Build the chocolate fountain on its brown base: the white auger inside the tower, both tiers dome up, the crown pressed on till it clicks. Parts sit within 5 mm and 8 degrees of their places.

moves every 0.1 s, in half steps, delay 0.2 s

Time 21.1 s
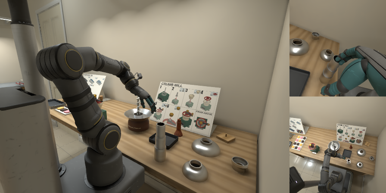C515 R504556406529594517552499415064t513501605i520578605m506578606e446503347

R518512435500546502500
R516510447500540502500
R513508460498530502500
R507504476
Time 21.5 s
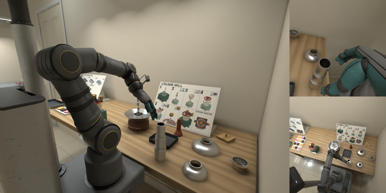C515 R507558393531595508525500403064t513501605i520578605m506578606e445503348

hold
R502500496500504500500
hold
hold
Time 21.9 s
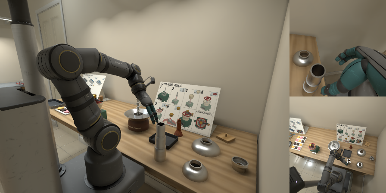C515 R508559389531595505515500401064t513501605i520578605m506578606e444503348

hold
R516518503t500504500i500494500m500495500
R530536507
R540552509t500504500
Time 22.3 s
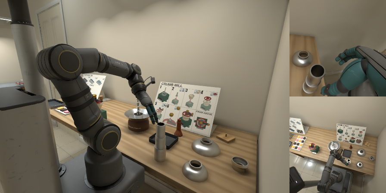C515 R508559389531595505514500401064t513501605i520578605m506578606e444503348

R540558509
R532558505t500510500i500495500m500495499
R526556503t500501500i500499500m500499499
R518552501t500507500i500496500m500496499
